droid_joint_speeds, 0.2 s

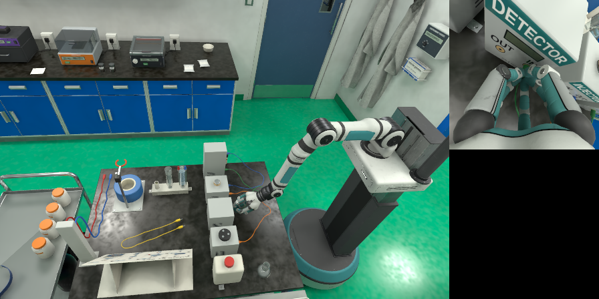R joints -6 77 91 6 -38 106, 728 61 58, 77 2 -64, -17 -96 -24, 5, tips 0 -10 146, 11 -3 145, 5 7 144, -7 11 146, -11 -5 146. Torso joints 858. Base. Camera 967 848 1330, -12 -70 -71, -99 10 8

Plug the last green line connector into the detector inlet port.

[0.00, 0.00, 0.00, 0.00, 0.00, 0.00, 0.96, 0.000, -0.028, 0.017, 0.034, -0.010, 0.025, 0.025, 0.032, 0.024, -0.024, 0.036, 0.024, -0.037, -0.009, 0.026, 0.000, -0.002, 0.000, 0.00]
